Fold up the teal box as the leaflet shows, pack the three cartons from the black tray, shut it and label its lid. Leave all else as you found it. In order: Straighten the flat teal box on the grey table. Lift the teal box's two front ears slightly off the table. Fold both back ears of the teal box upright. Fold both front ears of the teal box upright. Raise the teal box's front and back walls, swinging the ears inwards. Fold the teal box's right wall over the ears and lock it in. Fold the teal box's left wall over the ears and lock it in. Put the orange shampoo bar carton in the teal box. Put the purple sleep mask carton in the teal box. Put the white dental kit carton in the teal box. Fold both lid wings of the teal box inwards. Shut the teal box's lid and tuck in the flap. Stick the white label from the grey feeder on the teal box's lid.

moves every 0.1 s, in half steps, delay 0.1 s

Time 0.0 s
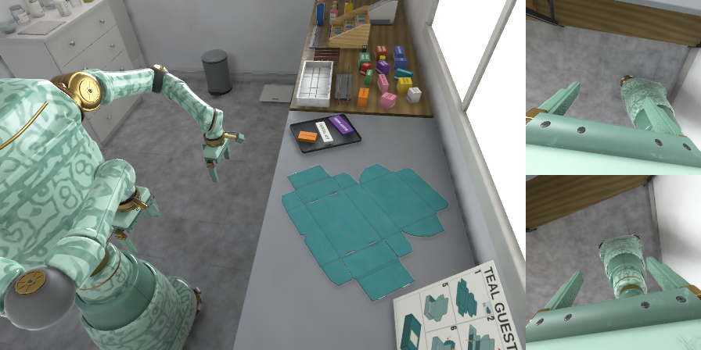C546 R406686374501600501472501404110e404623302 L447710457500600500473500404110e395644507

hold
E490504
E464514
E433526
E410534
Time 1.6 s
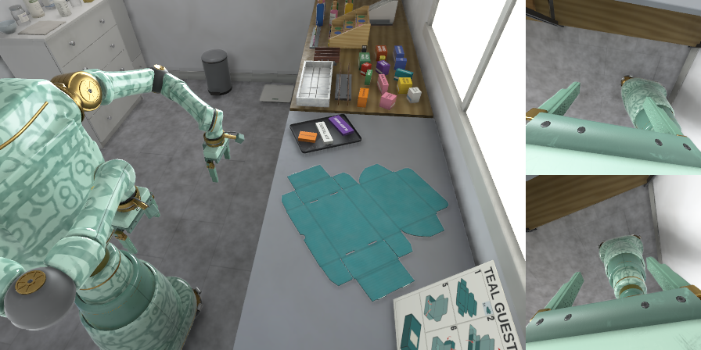C546 R406686374501600501472501404110e404623302 L447710457500600500473500404110e395644507

R500500500 L500500500 B506509501
B510515502
B514520502
B517525503
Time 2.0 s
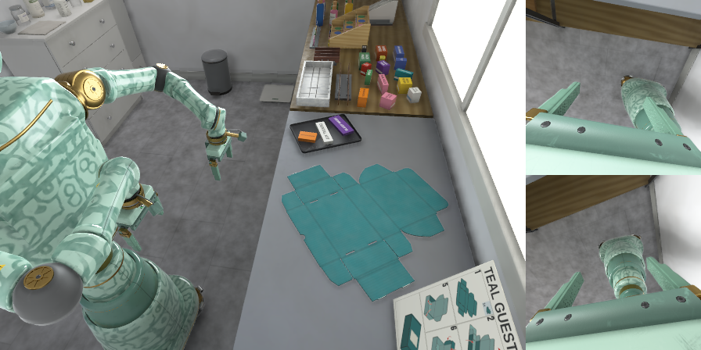C546 R410686377501600501472501404110e408623305 L449710460500600500473500404110e398644510

B519529503
B522533504
B525536505
B527539505
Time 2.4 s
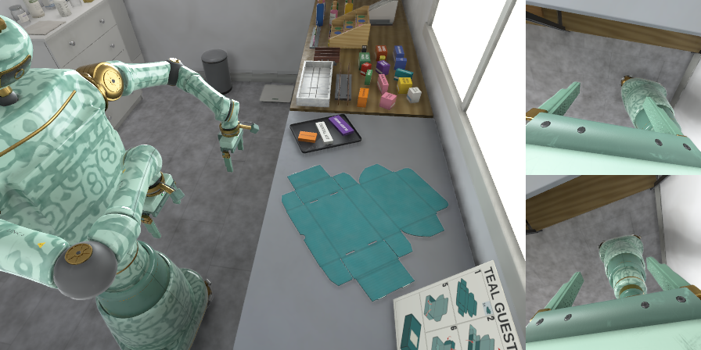C546 R421686387501600501473501404110e420623315 L460710470500600500474500403110e408644520

B528542505
B529544505
B531546505
B531546506
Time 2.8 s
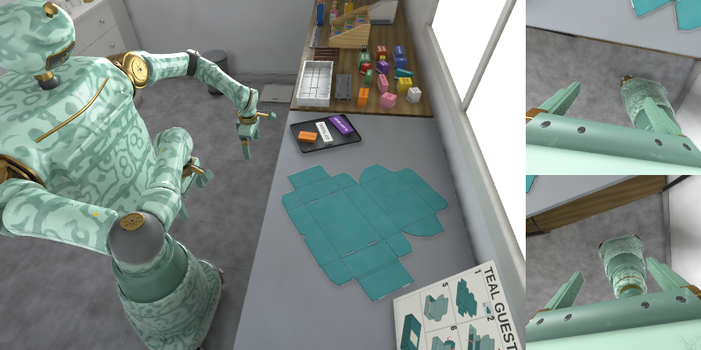C546 R438686402501600501475501403110e437623330 L475710486500600500475500403110e423644535

B531546506
B530545505
B530544505
B529543505
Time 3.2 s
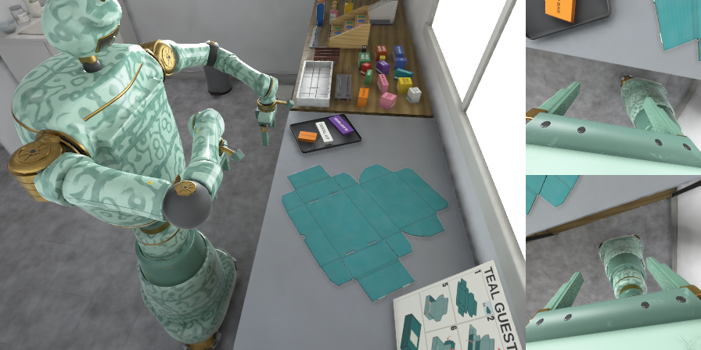C546 R456686419501600501476501403110e457623347 L492710504500600500477500403110e438644552

B527540505
B525537505
B523533504
B520530503
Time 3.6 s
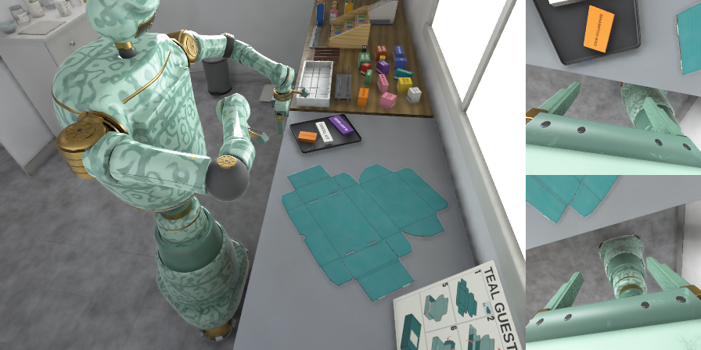C546 R472686435500600500478501402110e473623363 L506710520500600500479500402110e452644567

B517526503
B514521503
B511516502
B507511501
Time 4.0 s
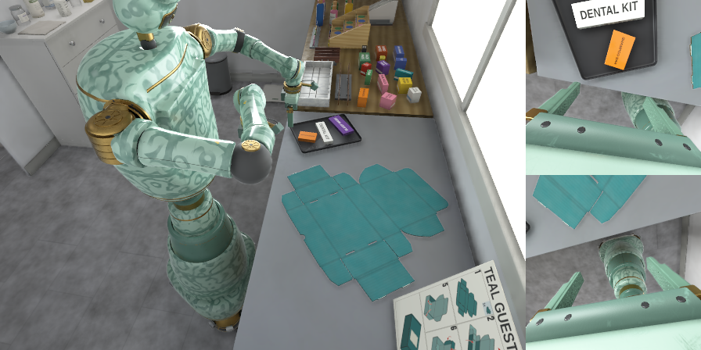C546 R482686445500600500479500402110e484623373 L516710531500600500479500402110e461644577

B504505501
hold
hold
hold
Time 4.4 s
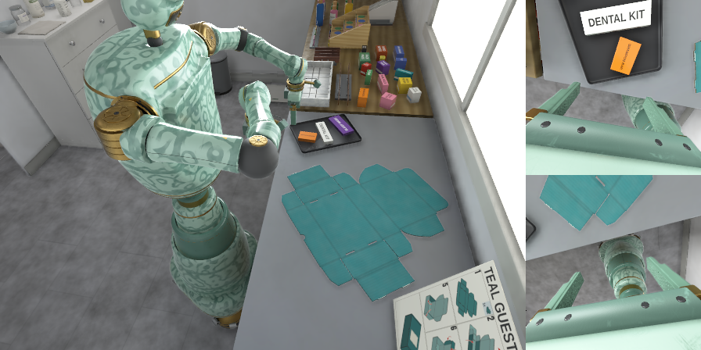C546 R484686448501600500479501402110e487623376 L518710533500600500480500402110e463644579

hold
hold
hold
R498500502502502502500
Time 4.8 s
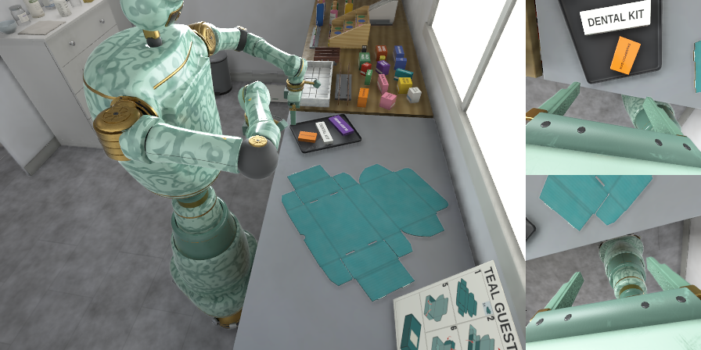C546 R484686448501600501479501402110e487623375 L518710533500600500480500402110e463644579

R497500507505506505500
R496500511508512509500e498504492
R495500515511516512500e498502492
R496498521514522518500e496512491
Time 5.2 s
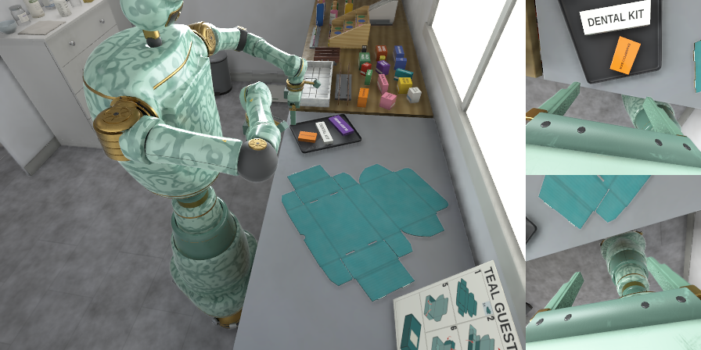C546 R484687449497600504475503403110e487624375 L518710533500600500480500402110e463644579

R496496528517526521500e494520491
R498494531519532525500e493520487
R501490535524538528500e492522483
R507484542527542531500e490524480
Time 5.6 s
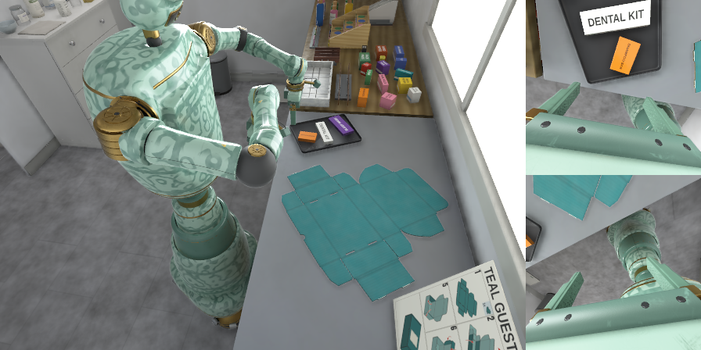C546 R483686455484597518455509411110e486627373 L518710533500600500480500402110e463644579

R513478544530548537500e488526480
R524470546533554542500e487528478
R538464545534562546500e485532477
R556456543535568552500e482534475
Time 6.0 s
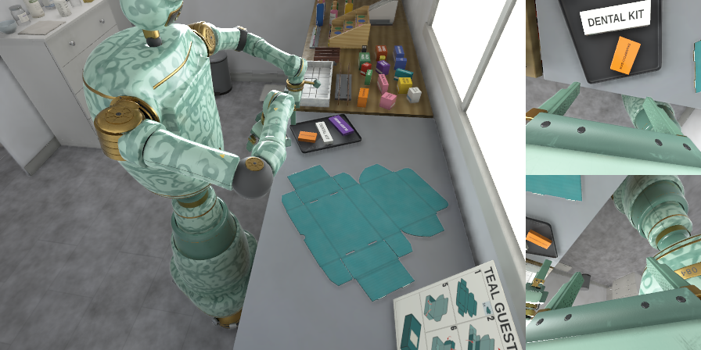C546 R486682464471584546425509435110e483632369 L518710533500600500480500402110e463644579

R575450535539572557500e479536476
R597446523541578561500e476538472
R617444504544582564500e473536471
R635446482547584568500e471538469
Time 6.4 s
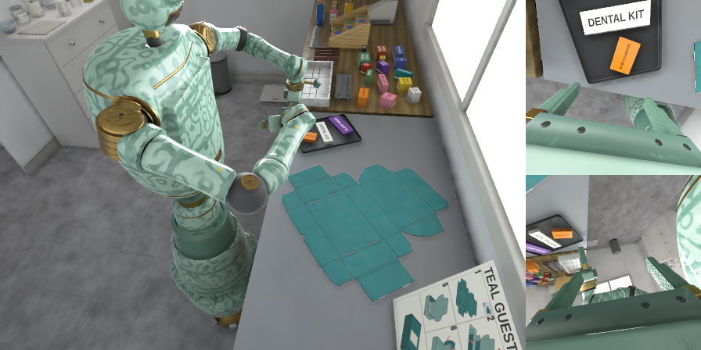C546 R502671471476555580403484482110e479639364 L518710533500600500480500402110e463644579

R646450457549582567500e469536472
R653454431551582567500e467534470
R648460407552578563500e467528470
R636468390553574558500e469526470
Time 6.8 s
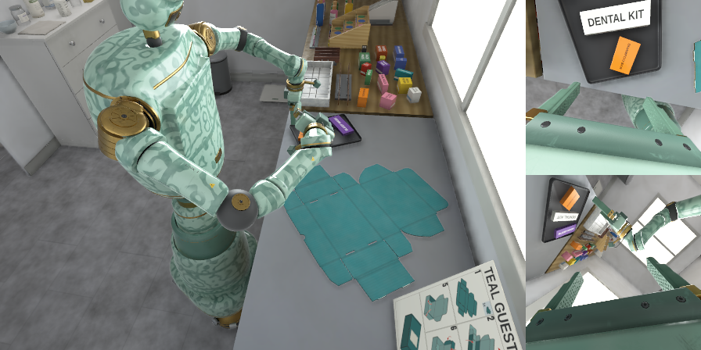C546 R533661463515519597426436523110e474646358 L518710533500600500480500402110e463644579

R623474376552570554500e469522472
R606478371552562550500e470518474
R585482372551556547500e472514475
R571490371546552545500e472512473
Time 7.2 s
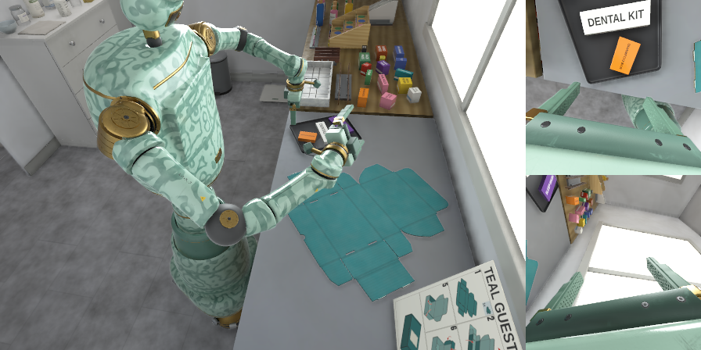C546 R559655437558499581472406519110e468650352 L518710533500600500480500402110e463644579

R556500376542548544500e472510475
R542508379542544544500e472508475
R527520386540540547500e472506475
R515532395539534549500e473506477
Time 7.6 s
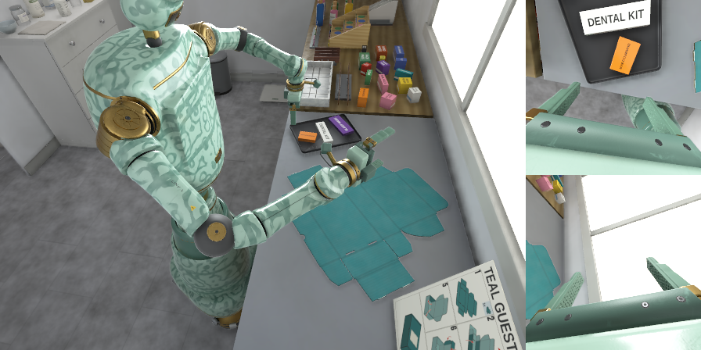C546 R572656410584500555507401489110e462651346 L518710533500600500480500402110e463644579

R501540408539528551500e473504477
R491542418539524551500e473502477
R480544433537518551500e473502479
R468542447537512549500e473500479
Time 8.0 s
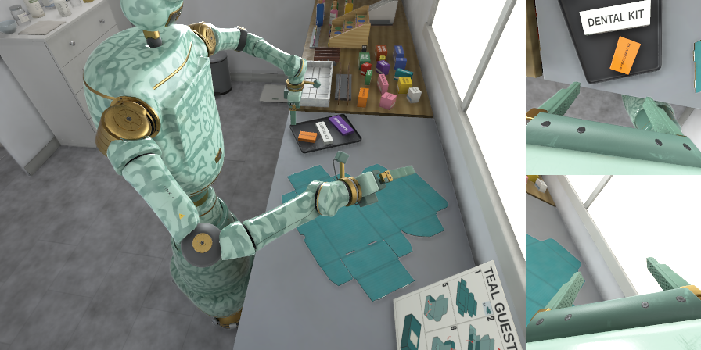C546 R572664389590520538536417457110e456652341 L518710533500600500480500402110e463644579

R461538461537508547500e475498481
R457532472537504549500e478496482
R455528483537500551500e485496489
R460528492533498552500e500498498
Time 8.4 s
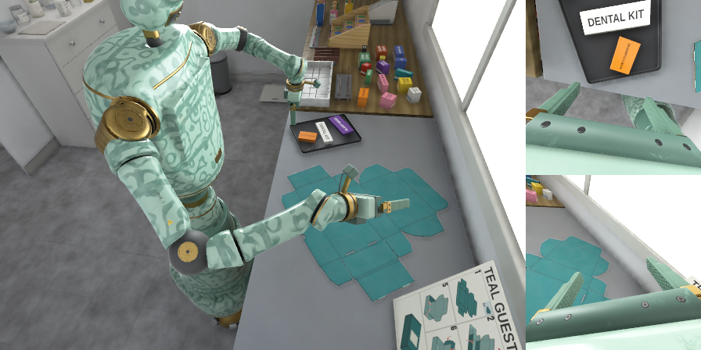C546 R564672380582542540557450435110e451652337 L518710533500600500480500402110e463644579

R473532498524498554500e519500512
R490536500513500552500e539502529
R504540499500506549500e549500541
R509544496491510545500e555496548
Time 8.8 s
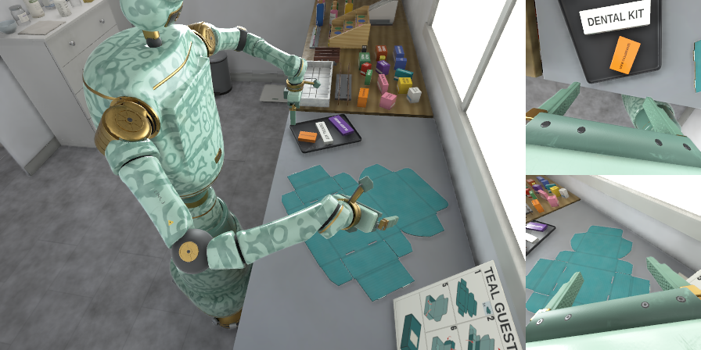C546 R558679379561562549569488429110e454652339 L518710533500600500480500402110e463644579

R507546494485512544500e558492551
R503542495480512543500e556488554
R501536494478514541500e552486554
R497530495477514538500e546484554
